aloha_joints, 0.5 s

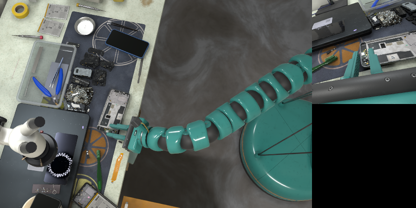R joints -35 32 -5 0 -56 -19 -115, 866 263 773, 91 -8 -41, -8 -100 0, 21. Torso joints 318. Camera 670 532 1913, 6 -33 -94, -98 -20 1
[-0.618, 0.550, -0.093, 0.008, -0.974, -0.338, -2.003, 0.19, 0.318]

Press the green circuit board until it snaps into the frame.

[-0.593, 0.542, -0.110, 0.022, -0.966, -0.346, -2.026, 0.19, 0.318]
